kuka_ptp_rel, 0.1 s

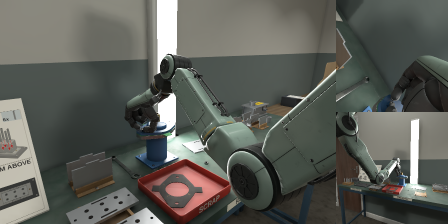R joints -9 29 94 12 -81 -33, 736 155 125, 20 -11 -97, 75 66 8, 4, tips 23 40 128, 24 73 131, 8 53 89, -13 49 80. Torso joints 667. Base. Camera 54 292 396, 91 -30 -28, -32 -95 0

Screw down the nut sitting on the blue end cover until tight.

PTP_REL {A1 1.16, A2 1.04, A3 -1.91, A4 3.83, A5 -1.09, A6 -3.67}
GRIP(4.0)
